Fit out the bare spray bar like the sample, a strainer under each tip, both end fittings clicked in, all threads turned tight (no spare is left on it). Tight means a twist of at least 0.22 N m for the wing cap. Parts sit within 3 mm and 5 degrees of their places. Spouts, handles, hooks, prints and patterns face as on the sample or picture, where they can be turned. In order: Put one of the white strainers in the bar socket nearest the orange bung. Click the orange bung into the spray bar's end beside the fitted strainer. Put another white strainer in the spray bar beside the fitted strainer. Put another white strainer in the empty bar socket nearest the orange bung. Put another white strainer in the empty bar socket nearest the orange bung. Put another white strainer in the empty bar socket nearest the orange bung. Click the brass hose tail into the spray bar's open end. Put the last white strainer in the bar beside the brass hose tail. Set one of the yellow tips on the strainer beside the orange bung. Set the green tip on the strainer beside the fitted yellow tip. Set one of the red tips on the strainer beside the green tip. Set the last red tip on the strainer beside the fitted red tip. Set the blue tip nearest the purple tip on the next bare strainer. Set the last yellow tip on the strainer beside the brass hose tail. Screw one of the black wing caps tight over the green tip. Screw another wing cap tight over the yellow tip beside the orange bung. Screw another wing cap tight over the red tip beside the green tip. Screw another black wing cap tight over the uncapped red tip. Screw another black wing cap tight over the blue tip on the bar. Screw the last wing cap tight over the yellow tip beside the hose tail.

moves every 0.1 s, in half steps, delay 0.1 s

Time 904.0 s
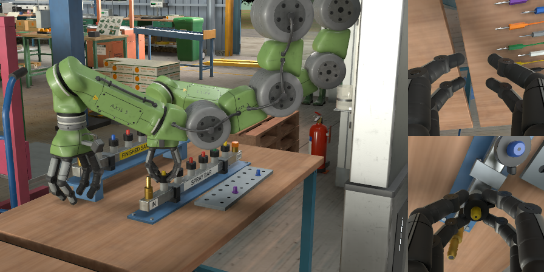C515 R472637638500600500599500488015t518484647i518515647m482516647r482484647e550577639 L433611532500600500437500423028t518522647i518478646m482478647r482522647e504575546

R503498500500618500500
R503498500500620500500
R503498500500618500500
R503498500500618500500
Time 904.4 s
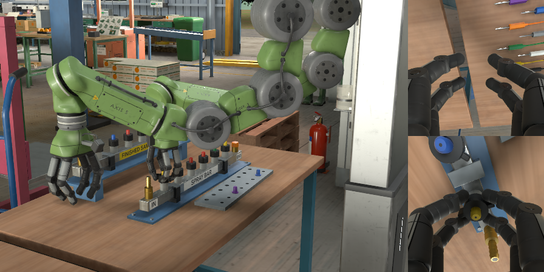C515 R472637638500600500556500417015t518484647i518515647m482516647r482484647e550579639 L433611532500600500437500423028t518522647i518478646m482478647r482522647e504575546

R503500500499618501500i500502500
R503500500499618501500
R503498500500618500500
R503498500500618500500
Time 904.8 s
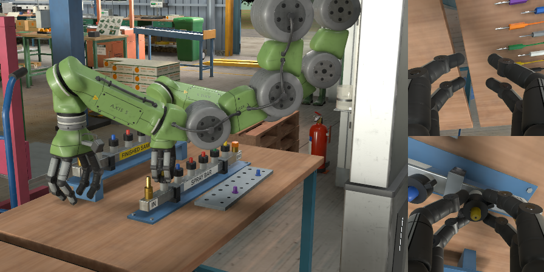C515 R472637638500600500464500407016t518484647i518517647m482516647r482484647e549582639 L433611532500600500437500423028t518522647i518478646m482478647r482522647e504575546

R503498500500618500500
R503498500500618500500i500499500r500500499
R504498501499618501500
R504498501499618501500
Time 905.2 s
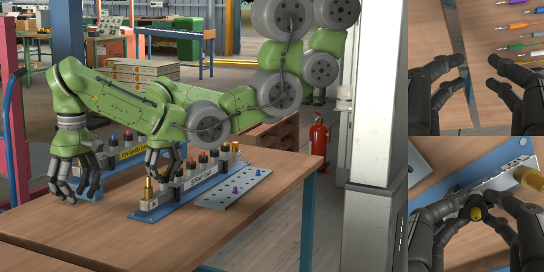C515 R472637638500600500410501456017t518484647i518517647m482516647r482484647e549583639 L433611532500600500437500423028t518522647i518478646m482478647r482522647e504575546

R503498500500614500500
R503498500500594500500
R503496500500564500500
R503484500500512500500r500500501
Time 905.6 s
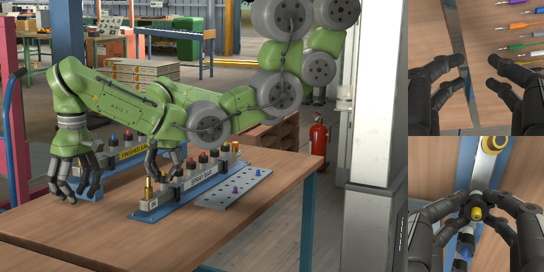C515 R472637638500600500408500538016t518484647i518516647m482516647r482484646e549585639 L433611532500600500437500423028t518522647i518478646m482478647r482522647e504575546

R503470500500460500500
R503468500500416500500
R504474501500390500500
R503486503500380500500
